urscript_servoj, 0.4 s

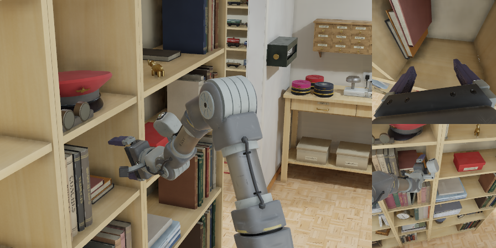R joints -4 22 0 115 154 38 -88, 659 103 120, 92 33 -22, 11 31 94, 94. Torso joints 514. Camera -710 494 686, 87 -38 -31, -40 -92 0
servoj([-0.0680, 0.3920, 0.0036, 2.0132, 2.6959, 0.6560, -1.5323])
rq_move(0)
set_torso([0.514])

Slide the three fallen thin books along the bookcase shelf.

servoj([-0.3015, 0.5641, -0.1996, 1.8619, 2.8989, 0.7476, -1.5677])
